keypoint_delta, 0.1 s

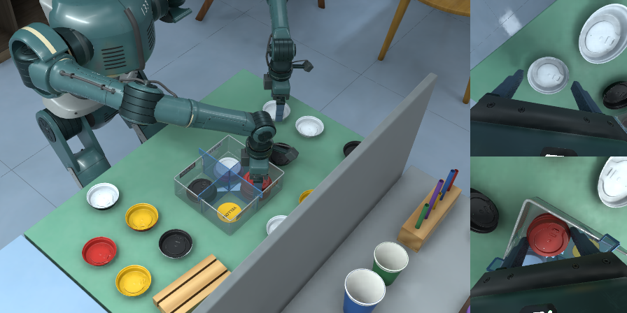R 95 1252 1023, 0 100 0, 0 0 -100, 82. L 163 1256 1322, 0 100 0, 8 0 -100, 95. Base. Camera 2072, 2 75 66, 100 -3 0

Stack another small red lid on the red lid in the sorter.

R500518500500500496500500505 L500511500500500500500500500 B500500500
